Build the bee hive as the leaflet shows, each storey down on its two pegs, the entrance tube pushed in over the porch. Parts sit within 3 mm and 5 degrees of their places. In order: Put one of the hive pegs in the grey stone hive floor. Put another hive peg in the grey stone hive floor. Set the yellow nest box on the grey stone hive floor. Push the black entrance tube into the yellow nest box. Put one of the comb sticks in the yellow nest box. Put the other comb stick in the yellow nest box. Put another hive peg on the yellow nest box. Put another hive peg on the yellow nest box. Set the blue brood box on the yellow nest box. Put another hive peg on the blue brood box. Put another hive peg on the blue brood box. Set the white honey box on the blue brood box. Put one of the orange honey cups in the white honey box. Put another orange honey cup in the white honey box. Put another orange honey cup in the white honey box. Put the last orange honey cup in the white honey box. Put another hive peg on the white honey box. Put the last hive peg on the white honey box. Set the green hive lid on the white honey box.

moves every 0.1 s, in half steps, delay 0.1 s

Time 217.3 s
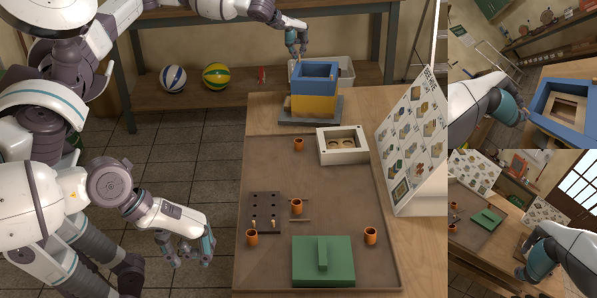C535 R466692433500600499600500492021t521529653i523586655m509555593e333627393 L548709698509600501418508443000t522453653i525429655m509444579e411643720

L500512500
L500512500e500498500
L500510500e502494499
L500508500
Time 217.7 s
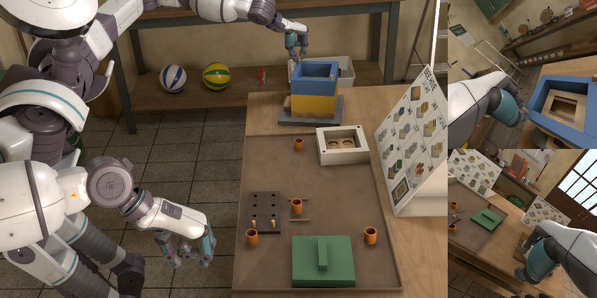C535 R466692433500600499600500492021t521529653i523586655m509555593e333627393 L548712698509600501418508443000t522453653i525429655m509444579e411643720

L500506500
hold
L500500500
hold
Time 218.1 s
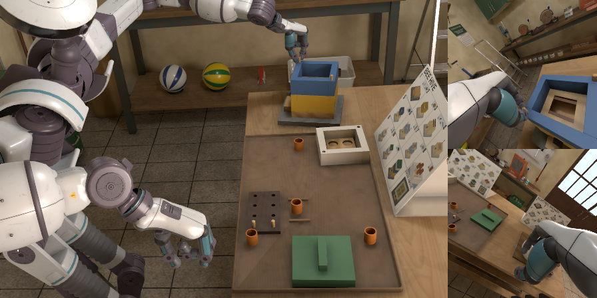C535 R466692433500600499600500492021t521529653i523586655m509555593e333627393 L547712698509600501418508443000t522453653i525429655m509444579e411643720

hold
hold
hold
hold
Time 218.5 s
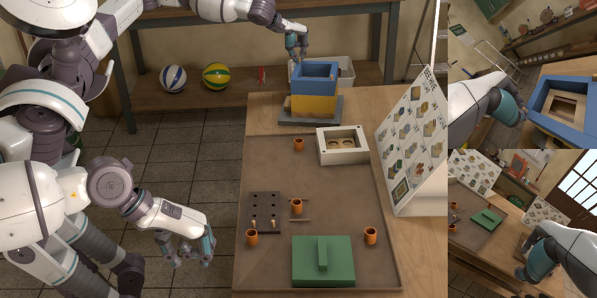C535 R466692433500600499600500492021t521529653i523586655m509555593e333627393 L548712698509600501418508443000t522453653i525429655m509444579e411643720

Lt500495499i500505499
Lt500499500i500501500
Lt500501500i500499500
hold
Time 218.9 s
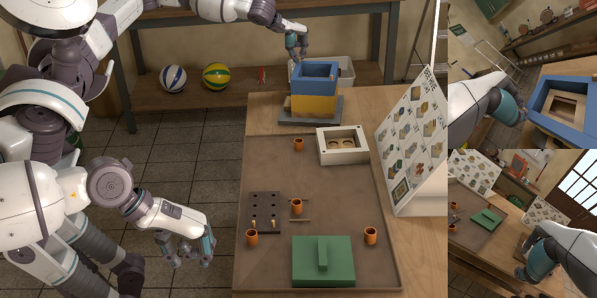C535 R466692433500600499600500492021t521529653i523586655m509555593e333627393 L548712698509600501418508443000t522454653i524427655m509444579e411643720

Lt500501500
Lt500502500i500499500
Lt500506500i499495500m500500501
Lt500508500i499494500m500499504
Li499496500m500502508
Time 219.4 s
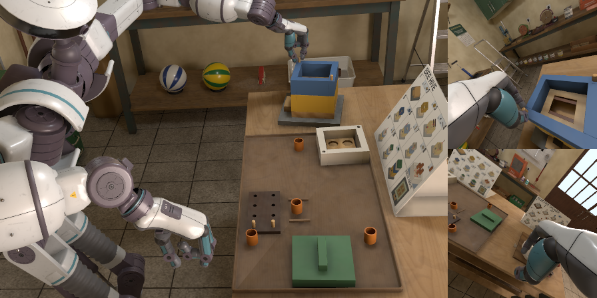C535 R466692433500600499600500492021t521529653i523586655m509555593e333627393 L548712698509600501418508443005t522459653i524423655m509444580e411643720

Lt500503500i500499500m500501505
L500490500i500501500m500501508
L500474500t500499500m500500507
L502456496
